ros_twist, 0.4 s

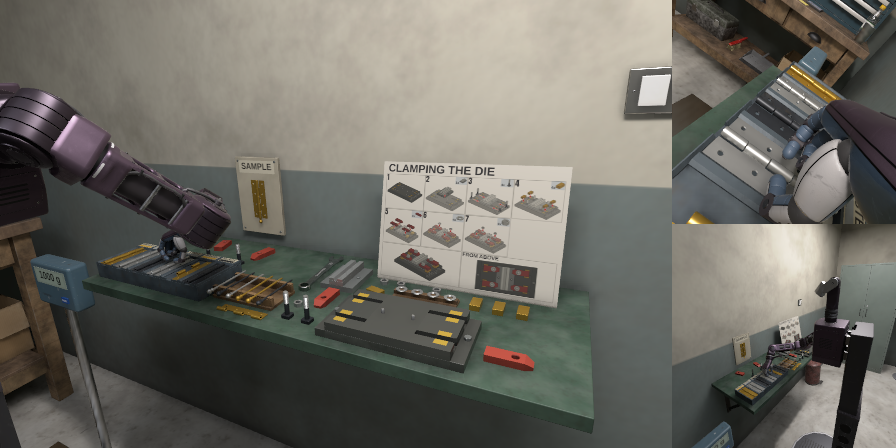R 447 21 54, -20 9 -98, 2 100 8, 9, tips 15 24 90, 15 54 91, 5 36 62, -9 34 55, -18 32 50. Base. Camera -344 -832 469, 87 40 -29, 40 -92 -5

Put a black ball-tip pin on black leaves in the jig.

twist: {linear: {x: -0.018, y: -0.168, z: 0.012}, angular: {x: -0.03, y: -0.02, z: -0.02}}
gripper: {position: 0.008}
thumb: {thumb_x: 0.000, thumb_y: 0.000, thumb_z: 0.000}
index: {index_x: 0.000, index_y: 0.000, index_z: 0.000}
middle: {middle_x: 0.000, middle_y: 0.000, middle_z: 0.000}
ring: {ring_x: 0.000, ring_y: 0.000, ring_z: 0.000}
little: {little_x: 0.000, little_y: 0.000, little_z: 0.000}
cmd_vel: {linear: {x: 0.000, y: 0.000}, angular: {z: 0.000}}
